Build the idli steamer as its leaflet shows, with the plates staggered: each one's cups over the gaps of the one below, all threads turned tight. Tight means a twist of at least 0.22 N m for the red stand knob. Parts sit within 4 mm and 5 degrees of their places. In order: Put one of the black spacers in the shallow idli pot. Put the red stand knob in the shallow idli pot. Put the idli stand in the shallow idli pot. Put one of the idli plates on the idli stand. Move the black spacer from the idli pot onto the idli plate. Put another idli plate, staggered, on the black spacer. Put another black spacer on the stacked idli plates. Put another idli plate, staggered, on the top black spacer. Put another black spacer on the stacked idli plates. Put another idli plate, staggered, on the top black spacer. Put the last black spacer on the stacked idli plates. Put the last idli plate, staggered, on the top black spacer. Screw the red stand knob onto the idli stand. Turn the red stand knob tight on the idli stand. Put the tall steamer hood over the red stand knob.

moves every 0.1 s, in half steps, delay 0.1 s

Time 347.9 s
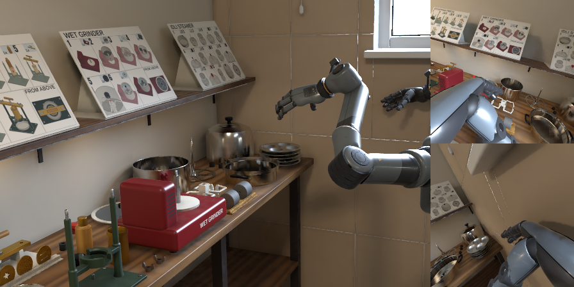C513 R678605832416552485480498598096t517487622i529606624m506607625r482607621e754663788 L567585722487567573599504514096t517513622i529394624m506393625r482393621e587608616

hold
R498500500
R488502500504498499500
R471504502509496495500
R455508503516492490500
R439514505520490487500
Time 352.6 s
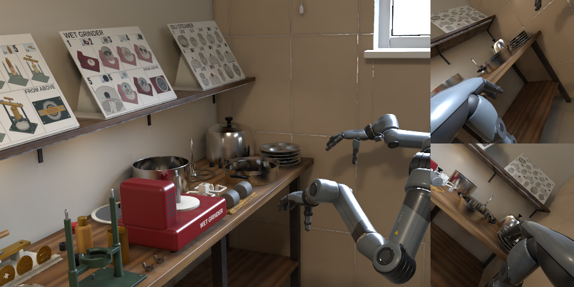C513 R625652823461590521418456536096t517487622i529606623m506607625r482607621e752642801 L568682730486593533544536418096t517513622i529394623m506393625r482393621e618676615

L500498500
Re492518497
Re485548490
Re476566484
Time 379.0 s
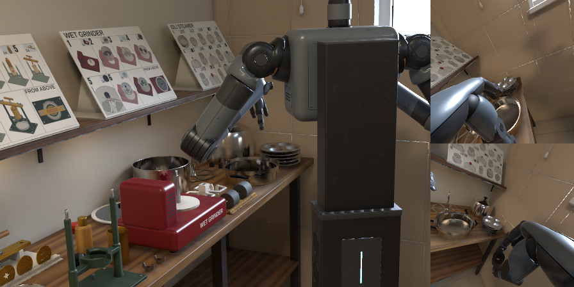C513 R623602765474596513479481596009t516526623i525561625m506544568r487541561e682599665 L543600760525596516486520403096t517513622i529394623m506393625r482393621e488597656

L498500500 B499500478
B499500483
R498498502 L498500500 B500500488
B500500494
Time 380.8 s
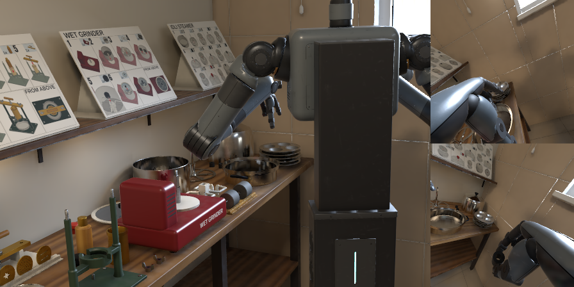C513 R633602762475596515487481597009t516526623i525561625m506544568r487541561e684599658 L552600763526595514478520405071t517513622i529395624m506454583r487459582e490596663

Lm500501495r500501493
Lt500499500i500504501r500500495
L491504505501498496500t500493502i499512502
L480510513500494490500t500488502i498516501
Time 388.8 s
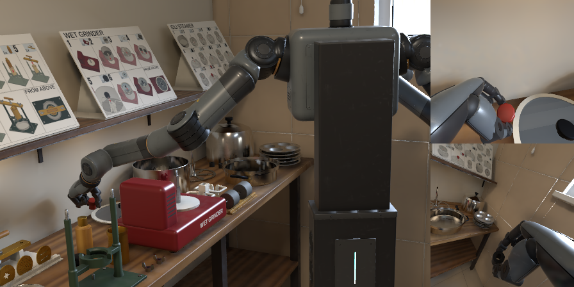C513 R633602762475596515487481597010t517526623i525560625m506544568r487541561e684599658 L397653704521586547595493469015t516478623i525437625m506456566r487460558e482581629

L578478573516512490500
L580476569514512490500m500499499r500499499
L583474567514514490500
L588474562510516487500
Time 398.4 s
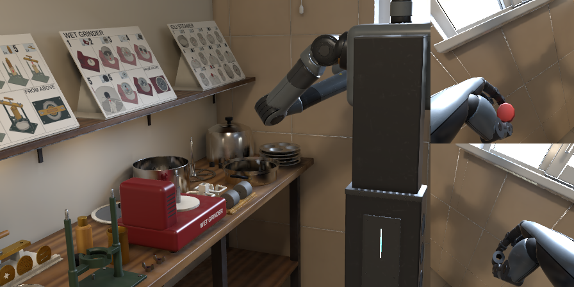C513 R724602769483596524528481594010t517526623i525560625m506544568r487541561e727599649 L648601806530595504446520418015t516478623i525437625m506455563r487458557e547589742

B532503584
B532503584
B532503584
B532503582
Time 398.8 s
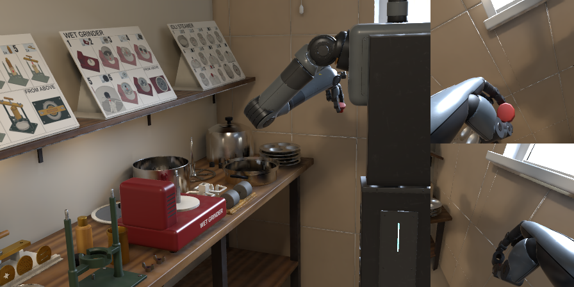C513 R701602803477596519502481598010t517526623i525560625m506544568r487541561e735599687 L618601819528595511469520407015t516478623i525437625m506455563r487458557e537589731

R498500500 B531503581
B530503580
B530503578
B529503575
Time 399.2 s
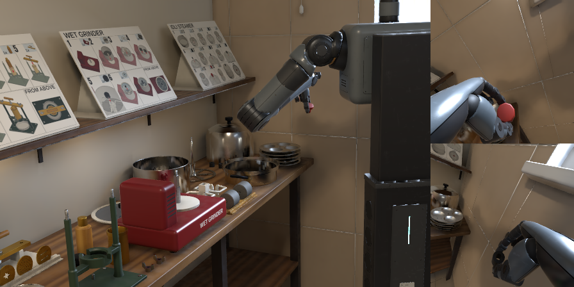C513 R671602829473596512477481596010t517526623i525560625m506544568r487541561e733599726 L587601823524595518493520402015t516478623i525437625m506455563r487458557e531589717

B528503573
B527503571
B526503567
R500498498 B524503562
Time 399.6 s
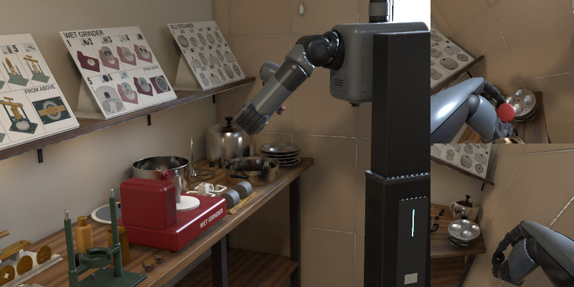C513 R639602845471596506456481588010t517526623i525560625m506544568r487541561e723599760 L559601820519595523516520403015t516478623i525437625m506455563r487458557e528589704

B523502558
L502498500 B522502555
B521502552
R502500500 B519502548
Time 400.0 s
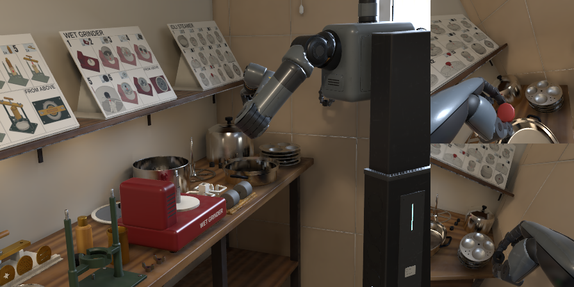C513 R611602853471596500440481578010t517526623i525560625m506544568r487541561e709599785 L536601813514595526534520408015t516478623i525437625m506455563r487458557e528589693

B517502543
B516502539
B514502535
B512501530
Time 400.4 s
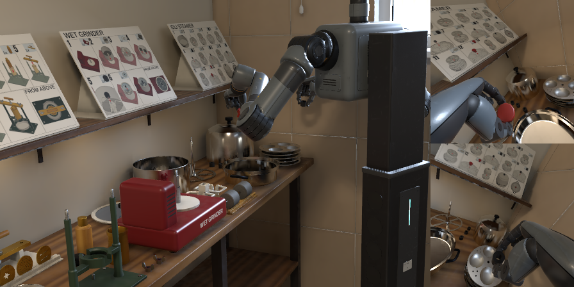C513 R589602855471596496430481569010t517526623i525560625m506544568r487541561e695599803 L521601805511595528546520414015t516478623i525437625m506455563r487458557e530589685

L502500500 B510501526
B509501522
B507501518
R502500500 B505501513
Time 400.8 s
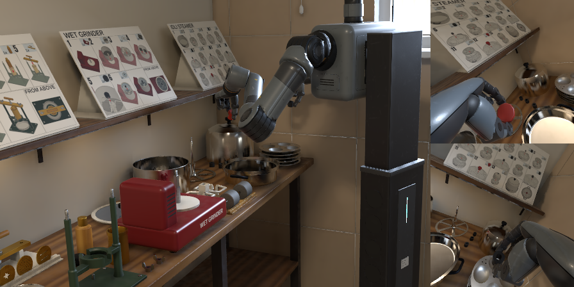C513 R577602855471596494425481563010t517526623i525560625m506544568r487541561e686599812 L513601800508595529553520418015t516478623i525437625m506455563r487458557e531589681

B503501509
L502498500 B501501506
hold
hold
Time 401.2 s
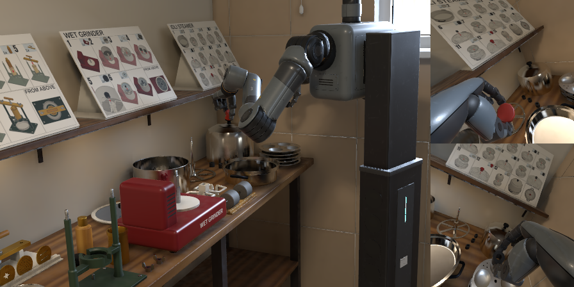C513 R574602855471596494424481562010t517526623i525560625m506544568r487541561e683599814 L511601799508595529554520418015t516478623i525437625m506455563r487458557e531589680

hold
hold
hold
hold
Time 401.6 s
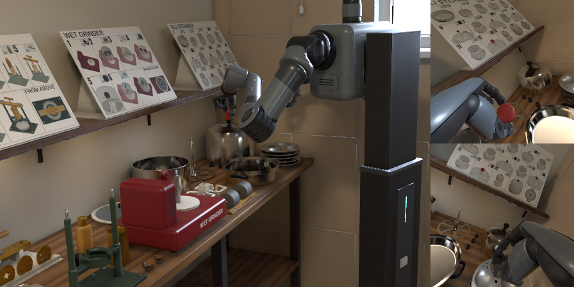C513 R574602855471596493423481562010t517526623i525560625m506544568r487541561e683599815 L511601799508595529555520419015t516478623i525437625m506455563r487458557e532589680

hold
B500500500
R500508500e500508500 L500508500e500508500
R500524500e500524500 L500524500e500524500
R500540500e500538498 L500540500e502538500
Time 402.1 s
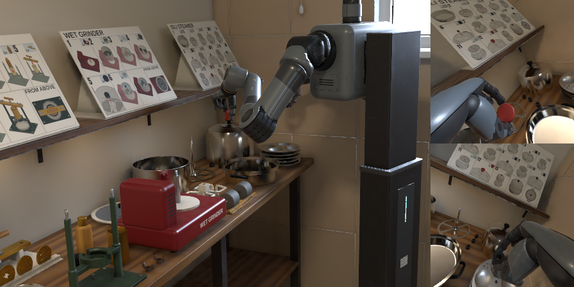C513 R573602855471596493423481561010t517526623i525560625m506544568r487541561e682600815 L511601799508595529555520419015t516478623i525437625m506455563r487458557e532590680

R500550500e503542496 L500550500e504544499
R500550500e503542496 L500550500e504544499
R500544500e500542498 L500544500e502542498
R500538500e500540500 L500540500e500540500
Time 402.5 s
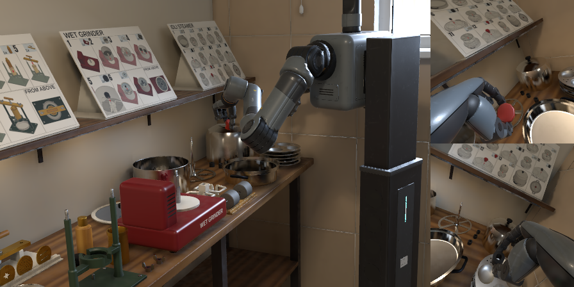C513 R573613855471596493423481561010t517526623i525560625m506544568r487541561e683608814 L511612799508595529555520419015t516478623i525437625m506455563r487458557e532599679

R500528500e497538506 L500530500e496538501
R500514500e497528508 L502514500e494526501
hold
hold
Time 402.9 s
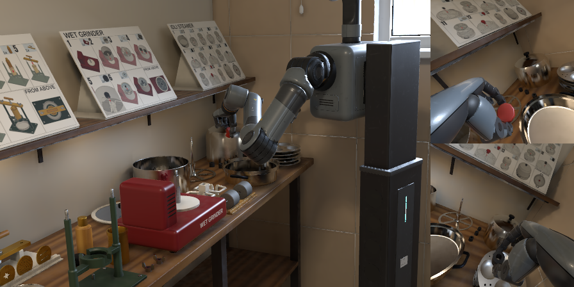C513 R573619855471596493423481562010t517526623i525560625m506544568r487541561e682616815 L511618799508595529555520419015t516478623i525437625m506455563r487458557e532606680

hold
hold
R499512494496506499500 L492512499499496496500
R498528486492516501500 L484528496495490491500
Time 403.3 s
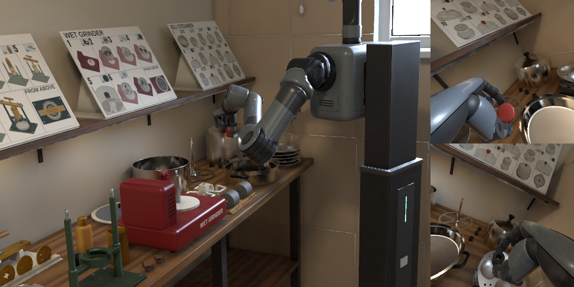C513 R574619855471596494423481561010t517526623i525560625m506544568r487541561e682616815 L511618799508595529555520419015t516478623i525437625m506455563r487458557e532606680

R496554473486530500500 L473552494493482483500
R492576460480540499500 L463572490490474474500
R491590454476548500500t500505500i500495498 L453590489487468468500
R491596452476552500500i499494498 L449598488485466465500
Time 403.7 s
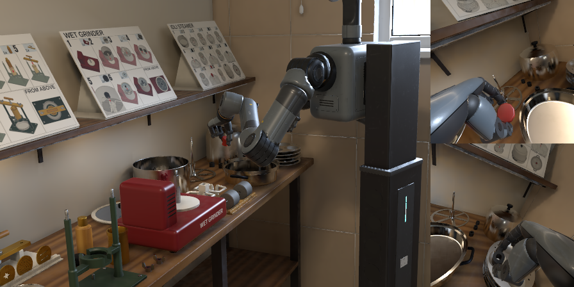C513 R573630849470595489438489577010t517526623i525560625m506544568r487541561e680621804 L506629797517595525567508426015t516478623i525437625m506455563r487458557e534609682

R491594454478548499500t500507499i499493498m500500499r500501499 L457592489486472472500
R492588460482540499500t501506499i500495498m500500498r500501498 L469582493491478480500
R496578475488526500500t502505499i500496499m500500499r500501499 L483572495496486489500
R500568488494512501500e507498491 L494564497497494495500
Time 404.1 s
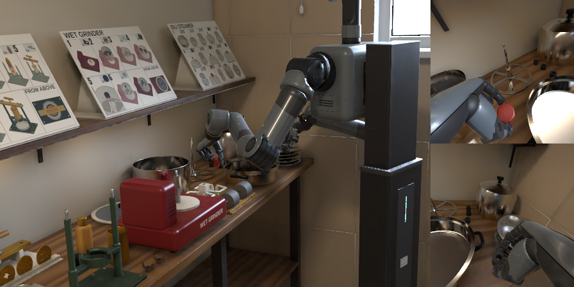C513 R570650839465593485469504595009t515526624i525560625m506544568r487542560e674625784 L496648795533592521580485442015t516478623i525437625m506455563r487458557e535613687

R503564496m500500501r500499501e515496508 L500560500
R502562502t501504499e508498503 L502556502
R500548502e502498498 L502544500t501490498i500508498r500499500
R500532500 L500530498
